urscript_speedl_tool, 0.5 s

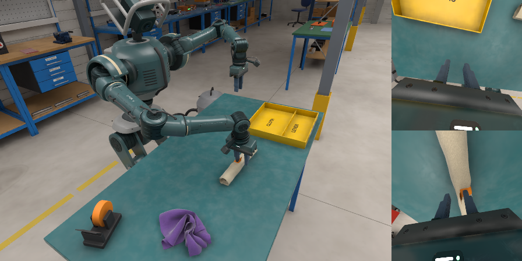R 159 647 785, 12 98 17, -81 0 59, 30. L 194 490 1173, 0 100 -1, -58 0 -82, 32. Base. Camera 693, -3 53 85, 100 5 0

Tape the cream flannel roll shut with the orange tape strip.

speedl(in_tool([0.000, -0.006, 0.001, 0.00, 0.00, 0.00]), a=5) # right
rq_move(185) # right
speedl(in_tool([0.000, 0.000, 0.000, 0.00, 0.00, 0.00]), a=5) # left
rq_move(181) # left
set_base([0.000, 0.000, 0.000])
